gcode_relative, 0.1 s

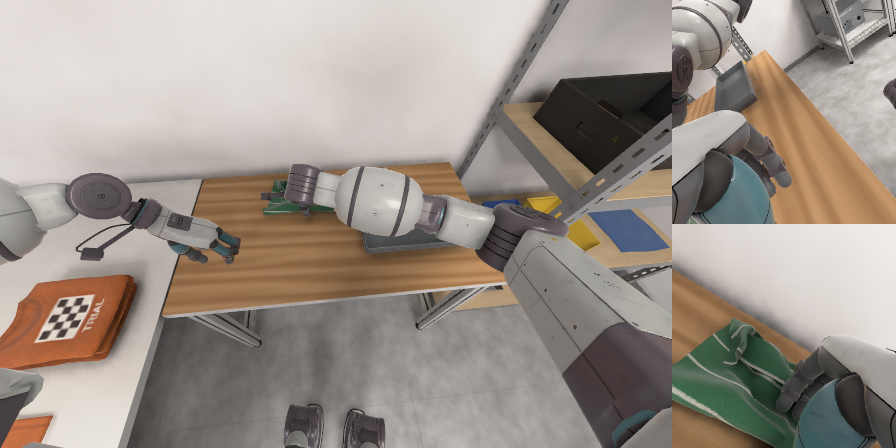R 672 166 823, 3 0 -100, 99 15 3, 46, tips 21 25 153, 30 91 155, 6 91 155. L 419 350 889, 1 0 -100, -20 98 0, 44, tips 21 -26 154, 30 -90 155, 6 -90 154. Camera 187 9 1433, 57 7 -82, 13 -99 0

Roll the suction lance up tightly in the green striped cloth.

T1 G91 G1 X0.0 Y0.0 Z-2.6 A0.0 B0.0 C0.0 S46.2
T2 G91 G1 X0.0 Y0.0 Z0.0 A0.0 B0.0 C0.0 S43.7
